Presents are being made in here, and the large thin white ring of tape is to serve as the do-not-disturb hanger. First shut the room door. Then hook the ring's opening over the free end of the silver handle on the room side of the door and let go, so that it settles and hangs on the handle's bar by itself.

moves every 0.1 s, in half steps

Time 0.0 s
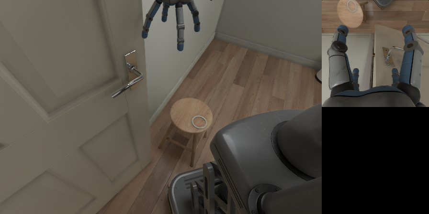C554 R512560357501600500403501475126t500427623i572500623m500572623r428500623e559487310

R504498498
Ri502500499r498500499
Ri509500496r491500496
Ri512500494r488500494
Ri519500488r481500488
Ri515500490r485500490
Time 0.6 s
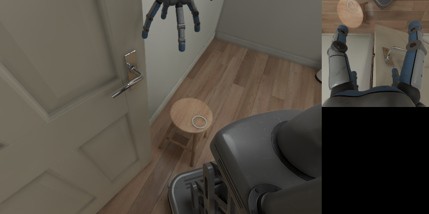C554 R512560357501600500403501475126t500427623i584500617m500572623r416500617e559487310

Ri511500492r489500492
Ri506500495r494500495
hold
hold
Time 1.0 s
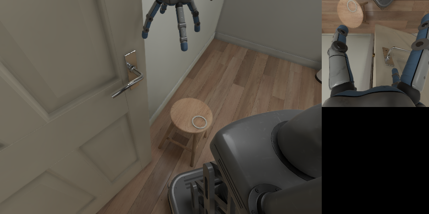C554 R512560357501600500403501475126t500427623i595500609m500572623r405500609e559487310

R497500486502502502500
R488502465505504506500
R480506440507508511500
R469512419510512515500
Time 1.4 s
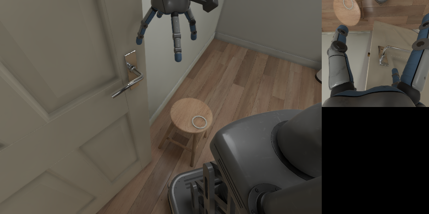C554 R508562348496600504402497479126t500427623i596500609m500572623r404500609e561484305

R456516412514514519500
R447520415516518522500
R443520436517520524500
R442518464517518524500
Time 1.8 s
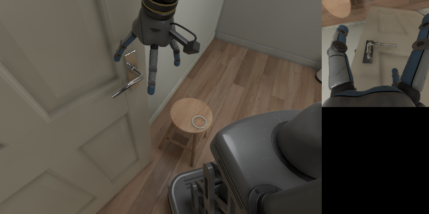C554 R496566332481596519402483491126t500427623i596500609m500572623r404500609e563481296

R447514490514516521500
R455510509510512515500
R464504522505508510500
R471502527
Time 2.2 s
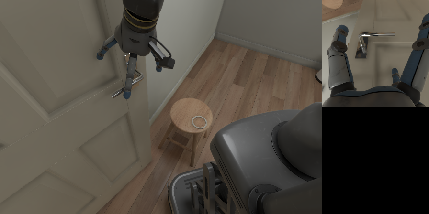C554 R486569335474593526404474497126t500427623i596500609m500572623r404500609e557483296

R473500531502498504500
R475498533505494506500
R468496540507490507500
R462498544507490507500
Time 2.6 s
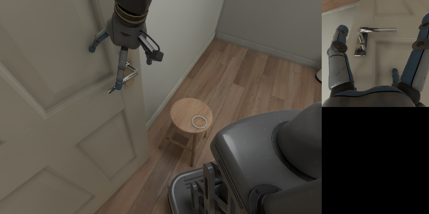C554 R479569342469591528405470492126t500427623i596500609m500572623r406500610e553486300

R455498551509488509500
R451498553509488509500r498500498
R447496554509486511500
R449496552509486511500r497500498
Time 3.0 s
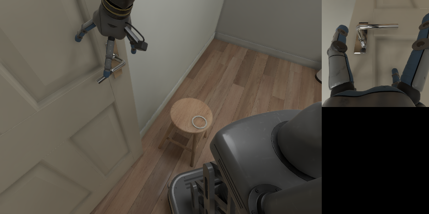C554 R467569354460586530409464481126t500427623i596500609m500572623r405500609e546492306

R453496545509488511500r499500500
R460498536507492509500r499500500
R469498527505494508500
R474496521503494506500
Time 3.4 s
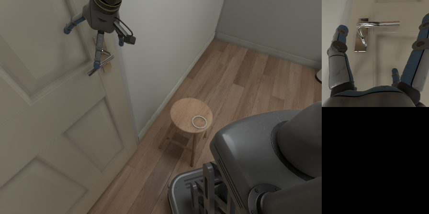C554 R458569362453583531412460474126t500427623i596500609m500572623r404500609e541498311

R478496518503494506500
R482498516504494504500
R489498509
R498496502500500502500
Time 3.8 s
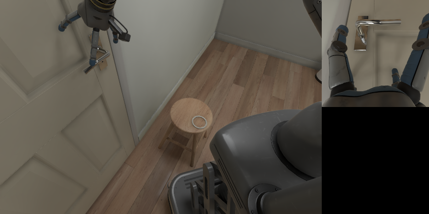C554 R454569365451581531414459470126t500427623i596500609m500572623r404500608e538502313

hold
hold
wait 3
R504494496
R506494495
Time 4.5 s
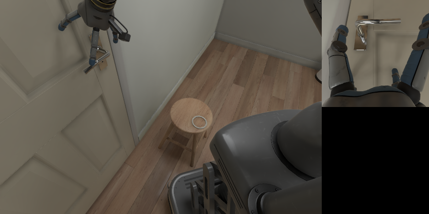C554 R454569365450581531414458471126t500427623i596500609m500572623r404500608e539502313

hold
hold
hold
R500498500
R496498502500498500500
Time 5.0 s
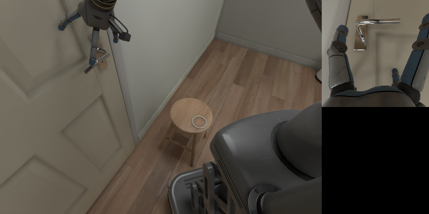C554 R454569365450581531414458471126t500427623i596500609m500572623r404500608e539502313

R494496505
R495496507500498500500
R493496507
R489498509500496500500
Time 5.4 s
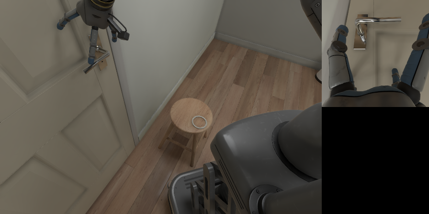C554 R453568366450581531414458470126t500427623i596500609m500572623r405500609e538504314

R487498509
R487498509500494500500
R489498509
R491498507
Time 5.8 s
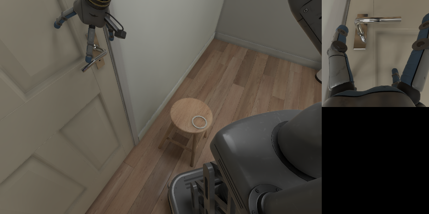C554 R450568368449580530415458468126t500427623i596500609m500572623r404500609e536507315

R494498505500496500500r499500499
R491496507r499500499
R487496509500494498500
R483498510
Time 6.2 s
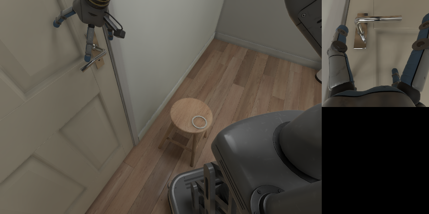C554 R450568368449580531415457469126t500427623i596500609m500572623r406500610e535508316

R479498512500490498500r497500497
R494504505500500500500r496500496
hold
R496506504r497500498
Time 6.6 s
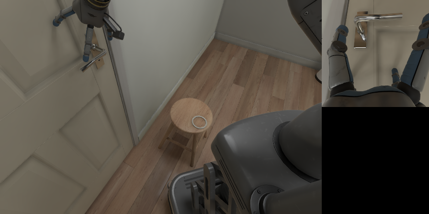C554 R449568368447579532416456470126t500427623i596500609m500571624r403500608e536507315

Rr500500501
Rm500502499
R496502504
Rt500501500m500501499
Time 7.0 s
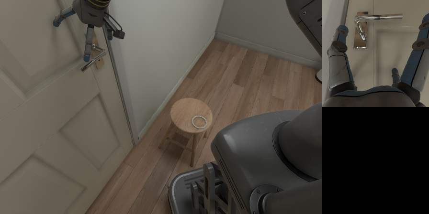C554 R449568368447579532416456469126t500427623i596500609m500572623r403500608e536507316

R506502499496502496500t500512500m500488500
R523502493490508497500t500512500
R545506487483514496500t500511500m500488500
R565508483479520494500t500507500m500489500
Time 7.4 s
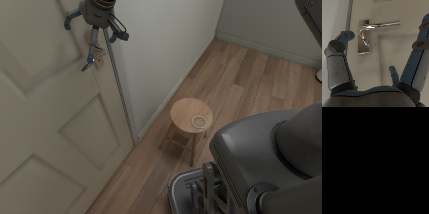C554 R455570367451583529413456480105t500441624i596500609m500559623r405500610e538504315

R577516484477524492500t500506500m500489500
R581526489477526490500t500505500m500489500
R586538495477528490500t500506499m500489499
R590548498477528490500t500507499m500489496
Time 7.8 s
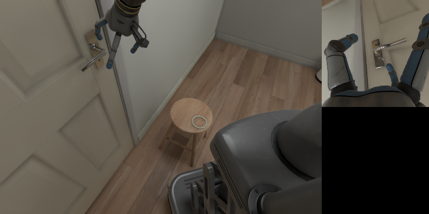C554 R474577365462590522408460505084t500448623i596500609m500545623r405500610e544498314

R591552502479528490500t500508500m500488493
R591554504481528488500t500508500m500486489
R591560506483526488500t500508498m500488491
R587562509485526490500t500508495m500489495
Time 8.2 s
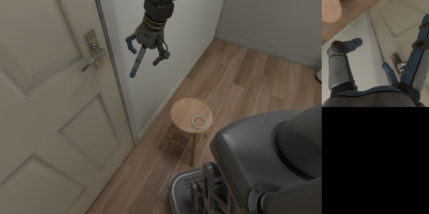C554 R493590366473595516409470529058t500458622i596500609m500529612r405500610e549496318

R586564511485526490500t500510492m500490498
R586566511485524488500t500512490m500494499
R584566513487524487500t500511493m500495500
R582568513489526489500t500508496m500495500
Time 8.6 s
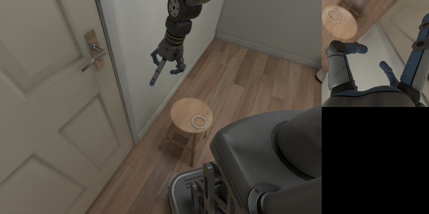C554 R512605369484598509415481549036t500472612i596500609m500522611r405500610e551500325

R580570514491524489500t500506499
R580572516491524487500t500505500
R578572516491524487500t500505500
R576574516491524487500t500503499m500497499r499500499
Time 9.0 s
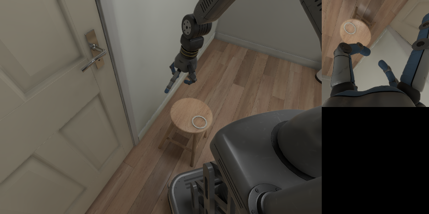C554 R529622372494600504424493565026t500479611i596500609m500518611r405500610e553508334

R576576516493526489500t500507496i497500503m500491494r501500501
R574576516495526492500t500502499i500500501m500497498r499500499
R572576516498526496500t500505498i496500503m500493496r501500500
R572578516500526498500t500499502i501500499m500505503r498500498
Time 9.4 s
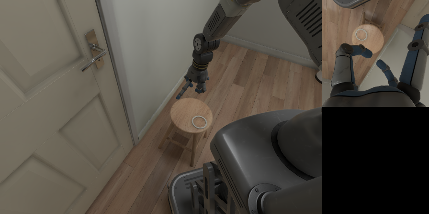C554 R544639376500600500438500579015t500483609i593500612m500512607r407500611e558520343

R570580517500526498500t500499502i503500497r497500497
R568582517500526500500i503500497r498500498
R566582517502528500500i503500497r498500498
R564584515502530500500i502500498
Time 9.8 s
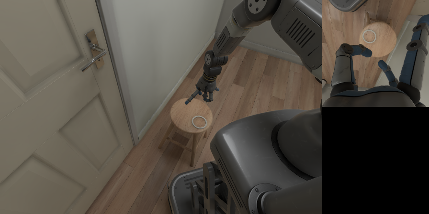C554 R559658380500600500456500590022t500482611i593500612m500517611r408500612e565536351

R558588514502532500500i502500498r498500498
R552590513502534500500
R543584511500532500500i502500498r496500496
R533574509500530500500i504500496
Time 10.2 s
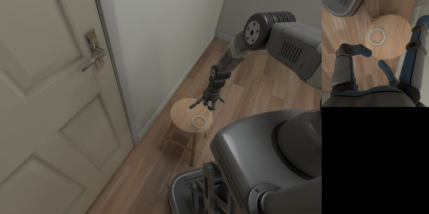C554 R569677383500600500479500598023t500482611i591500613m500518611r408500613e573556353

R521562504502522500500
R512552501
R506532499
hold
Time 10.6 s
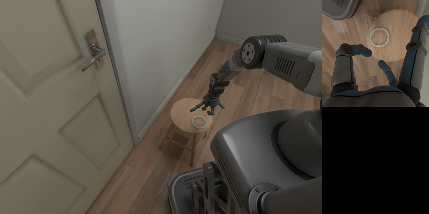C554 R571687383500600500486500599023t500482611i592500612m500518611r408500612e576570350

hold
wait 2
R500498500
hold
R500500500
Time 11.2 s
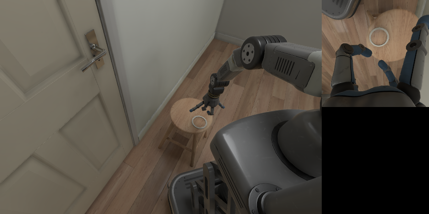C554 R571687383500600501486499599023t500482611i592500612m500518611r408500612e576570349

hold
hold
hold
R502500500
R502510500e502512500
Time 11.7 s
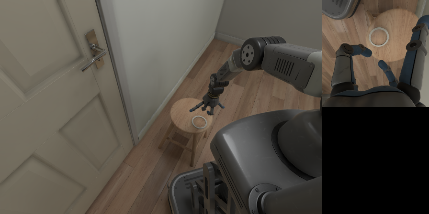C554 R571687383500600501486499599023t500482611i592500612m500518611r408500612e576571349

R502522498e500524502
R500536498e500536502
R500542500e500546500
R500552498e501558494
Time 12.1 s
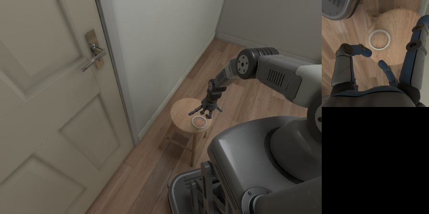C554 R571697383500600501486500599023t500482611i592500612m500518611r408500612e576579349

R502544500e502550496
R502536500e502538500
R500532500e500536502
R500534498e500536502
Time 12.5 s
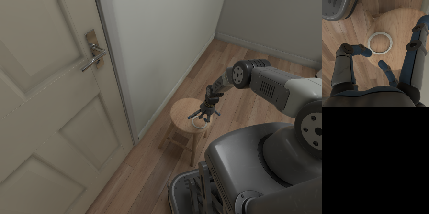C554 R571706383500600501486499599023t500482611i592500612m500518611r408500612e576589348

R502536498e500538502
R502542500e502544500
R500540500e502544500
R500538498e500540500
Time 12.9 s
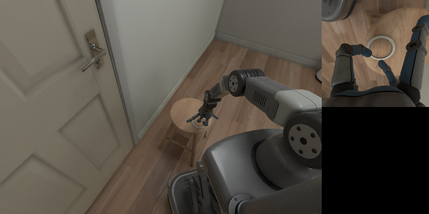C554 R571715383500600501486500599023t500482611i592500612m500518611r408500612e576598348

R502536500e500540500
R502536500e502538500
R502536498e500538500
R500536498e500538500
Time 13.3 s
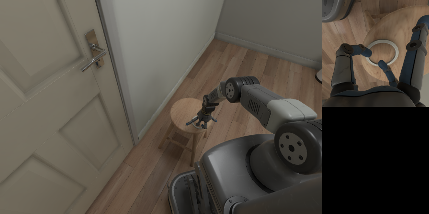C554 R571724383500600501486499599023t500482611i592500612m500518611r408500612e576606348

R500534498e500536502
R500528500e501528506
R502516500e501516506
hold
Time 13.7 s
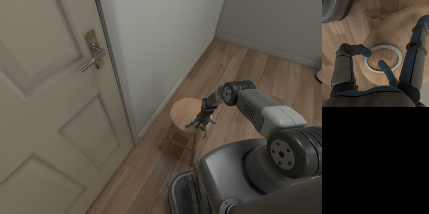C554 R571729383500600501486500599023t500482611i592500612m500518611r408500612e576612349

R500498500
hold
hold
hold
R502502498
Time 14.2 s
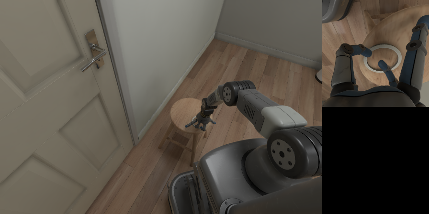C554 R571729383500600501486499599023t500482611i592500612m500518611r408500612e575612349

R504506498500502502500
R508508495
R507506493500502500500
R507506493500502500500
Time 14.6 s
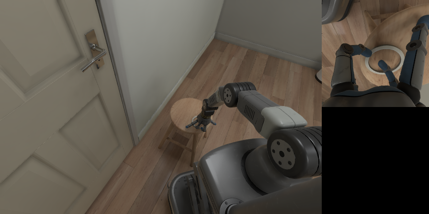C554 R572731382500600501487499599023t500482611i592500612m500518611r408500612e576614349

R507506493
R508506495500502500500
R508508495500502500500
R506508495
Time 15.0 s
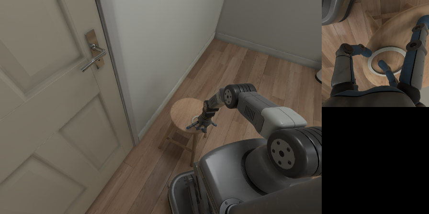C554 R573732381500600500488500599023t500482611i592500612m500518611r408500612e577615348

R504508498502502500500
R502508498
R500508498
R500508500
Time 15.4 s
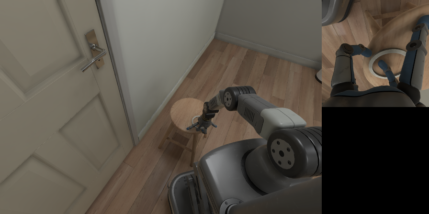C554 R574735381500600501489499599023t500482611i592500612m500518611r408500612e577618347

R500508500
R502510498
R500496500i504500496
Ri504500496m500501501
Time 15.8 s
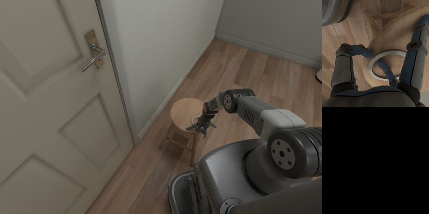C554 R573735381500600501489499599022t500482611i593500612m500518611r408500612e578619347

R502498500i503500498
Ri502500498
Ri503500497
hold
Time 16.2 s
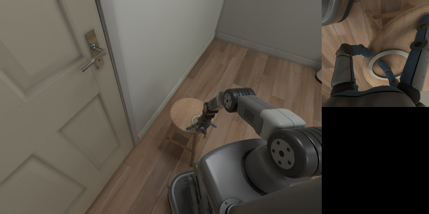C554 R574735381500600501489499599023t500482611i594500610m500518611r408500612e578619347

Rt500505500m500495500
R500498498
Rt500505500m500495500
Rt500504500m500495500
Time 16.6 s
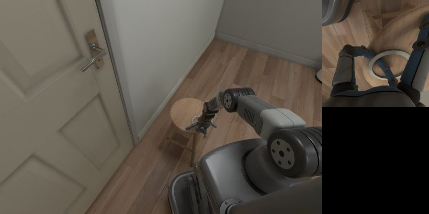C554 R574735381500600501489499599014t500486611i596500608m500514611r408500612e577619347

Rt500504500m500495500
Rt500504500m500495500
Rt500505500m500494500
R500500500t500505500m500494500
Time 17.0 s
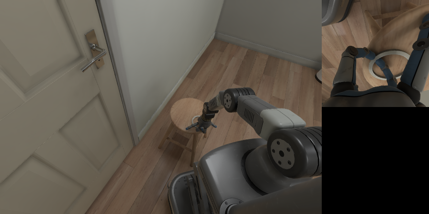C554 R574735381500600501489499599005t500491611i596500608m500509612r408500612e577619347

R502502500t500501498m500497497
R502504498t500504495i497500503m500493493r498500498
Rt500507493i495500504m500488490r501500501
Ri495500504r503500503
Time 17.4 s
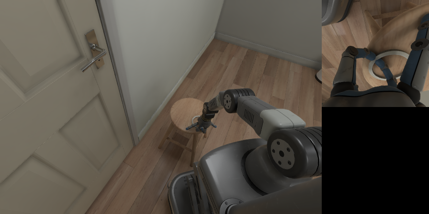C554 R574736381500600501489499599003t500492610i594500610m500508610r409500613e578619346

R500502498i495500504r504500503
Ri495500504r504500503
Rr504500503
hold
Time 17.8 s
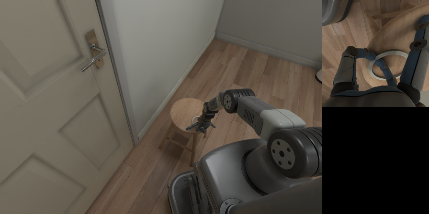C554 R573736381500600501489499599003t500492610i592500612m500508610r414500617e578619346

R502504498i495500504
hold
hold
R502492498500500500500
R502482496
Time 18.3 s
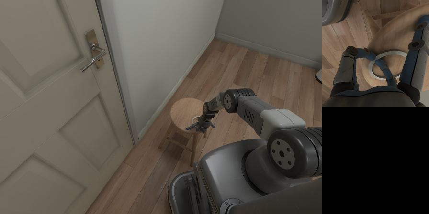C554 R574735381499600501489499599003t500492610i591500613m500508611r415500618e578619347

R502468496i495500504
R501458494i495500504
R501458494
R501464494
